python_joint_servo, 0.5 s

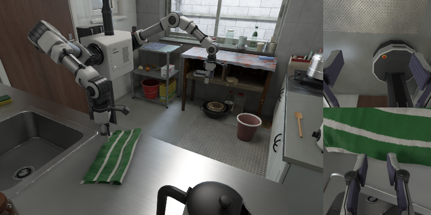R joints 148 52 89 -52 -58 -34, 501 -576 59, 1 -1 -100, 55 -83 1, 30. L joints 123 0 68 0 -55 0, 680 247 46, 0 0 -100, 0 -100 0, 96. Torso joints 643. Camera 1020 -1051 582, -41 76 -50, 88 48 1
right.servo_j([2.587, 0.906, 1.557, -0.912, -1.012, -0.589])
right.gripper.move(0.030)
left.servo_j([2.139, 0.001, 1.183, -0.001, -0.954, -0.001])
left.gripper.move(0.096)
torso.move(0.643)

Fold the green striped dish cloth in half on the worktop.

right.servo_j([2.661, 0.883, 1.840, -1.024, -0.928, -0.799])
left.servo_j([2.140, 0.000, 1.183, -0.001, -0.953, 0.000])
